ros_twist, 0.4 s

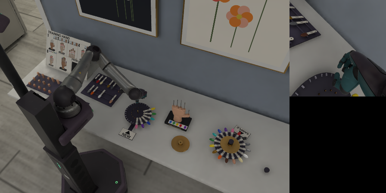R 491 -152 69, -1 2 -100, 95 32 0, 5, tips 17 32 106, 18 62 108, 6 43 74, -10 41 65, -22 39 58. Base. Camera -384 -880 1501, 50 39 -78, 57 -82 -4

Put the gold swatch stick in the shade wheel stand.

twist: {linear: {x: 0.039, y: 0.205, z: 0.003}, angular: {x: -0.03, y: 0.00, z: -1.24}}
gripper: {position: 0.005}
thumb: {thumb_x: 0.000, thumb_y: 0.000, thumb_z: 0.000}
index: {index_x: 0.000, index_y: 0.000, index_z: 0.000}
middle: {middle_x: 0.000, middle_y: 0.000, middle_z: 0.000}
ring: {ring_x: 0.000, ring_y: 0.000, ring_z: 0.000}
little: {little_x: 0.002, little_y: 0.000, little_z: 0.002}
cmd_vel: {linear: {x: 0.000, y: 0.000}, angular: {z: 0.000}}
